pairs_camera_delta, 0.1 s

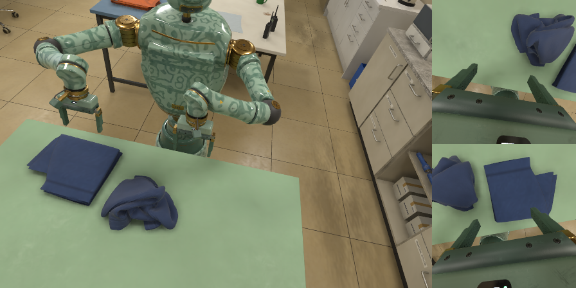R -466 -67 929, -17 75 63, -98 -21 -1, 110. L -83 18 927, -15 76 64, -98 -21 2, 110. Base. Camera 1756, 14 -66 -74

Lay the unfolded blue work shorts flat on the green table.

R: position x=+0 y=+0 z=+0 | L: position x=+0 y=+0 z=+0 | base forward=+19 left=-1 turn_left=+0.2
